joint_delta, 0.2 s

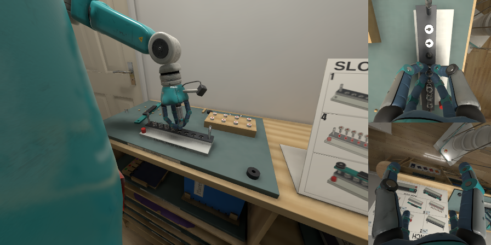R joints 127 60 -104 112 -54 76 155, 383 -168 317, 0 0 -100, 0 100 0, 126, tips 0 -73 123, 72 0 123, 0 72 123, -72 0 123. L joints 43 95 -63 132 -98 59 -56, 316 373 74, 8 -13 -99, -27 -96 10, 10, tips 0 12 123, 13 0 123, 0 -11 123, -11 0 122. Torso joints 486. Base. Head 55 28. Camera 129 75 268, 51 72 -47, 82 -57 0

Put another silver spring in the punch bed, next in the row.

L499498499499497499501490t500495497i492500496m500509495r509500495 B500500500 E499500
